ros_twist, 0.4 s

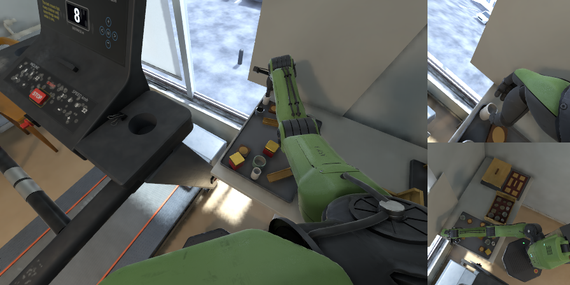R 684 -440 83, 0 0 -100, 78 -63 0, 37, tips 15 21 124, 24 73 125, 6 73 125, -10 40 66. Base. Camera 117 -18 650, 52 -14 -84, -26 -97 0

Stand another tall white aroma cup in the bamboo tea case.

twist: {linear: {x: 0.000, y: -0.003, z: -0.030}, angular: {x: 0.00, y: 0.00, z: 0.00}}
gripper: {position: 0.037}
thumb: {thumb_x: 0.000, thumb_y: 0.000, thumb_z: 0.000}
index: {index_x: 0.000, index_y: 0.000, index_z: 0.000}
middle: {middle_x: 0.000, middle_y: 0.000, middle_z: 0.000}
ring: {ring_x: 0.000, ring_y: 0.000, ring_z: 0.000}
cmd_vel: {linear: {x: 0.000, y: 0.000}, angular: {z: 0.000}}
